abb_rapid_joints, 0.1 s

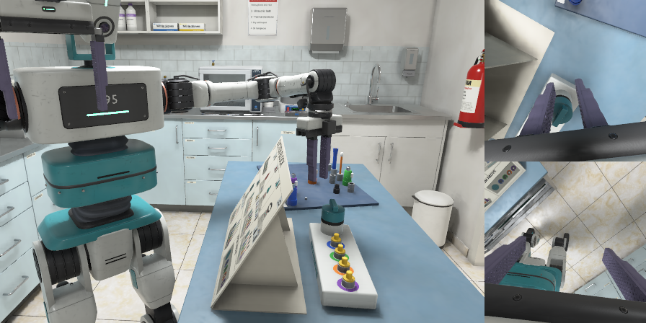R joints 125 34 -77 99 -53 115 -103, 344 -140 405, 0 0 -100, 0 -100 0, 128. L joints 97 83 -88 100 -88 96 12, 411 477 168, 5 0 -100, 8 100 0, 34. Torso joints 396. Base. Camera 1002 -264 495, -75 59 -30, 62 79 1
T_ROB_R: MoveAbsJ [124.6,33.8,-76.7,98.8,-53.3,114.7,-103.2], vmax, fine, tool0;
T_ROB_R: g_MoveTo 128.0;
T_ROB_L: MoveAbsJ [97.3,82.8,-88.1,99.7,-88.2,95.8,12.2], vmax, fine, tool0;
T_ROB_L: g_MoveTo 33.6;
Set_torso [396.4];
Set_base [0.0,0.0,0.0];

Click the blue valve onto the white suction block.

T_ROB_R: MoveAbsJ [124.7,33.8,-76.7,98.9,-53.3,114.7,-103.1], vmax, fine, tool0;
T_ROB_L: MoveAbsJ [97.3,90.9,-86.4,103.4,-87.7,98.9,1.8], vmax, fine, tool0;
